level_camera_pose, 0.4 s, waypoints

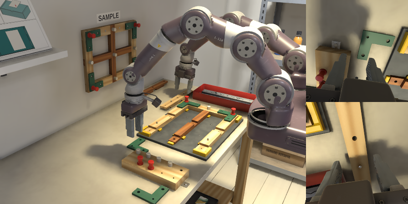R 168 603 1541, -6 100 4, -83 -7 56, 62. L -59 565 1013, 1 100 0, 56 0 83, 41. Base. Camera 647, 1 40 91, 100 -2 0
R542651635494600504417493556062 L485641503501600500556500583041 B500500500

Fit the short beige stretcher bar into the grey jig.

R541660636494600505418492557062
